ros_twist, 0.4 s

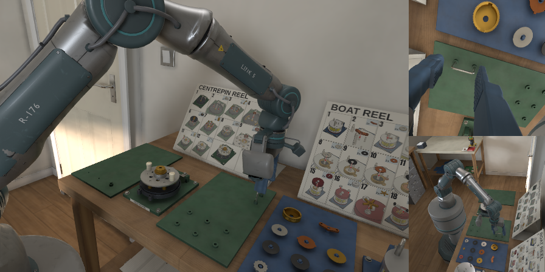R 88 -613 69, 0 1 -100, -59 81 0, 56. Base. Camera -368 -244 431, 86 -35 -37, -35 -93 7

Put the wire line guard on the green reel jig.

twist: {linear: {x: 0.001, y: 0.000, z: -0.019}, angular: {x: 0.00, y: 0.01, z: 0.00}}
gripper: {position: 0.056}
cmd_vel: {linear: {x: 0.000, y: 0.000}, angular: {z: 0.000}}
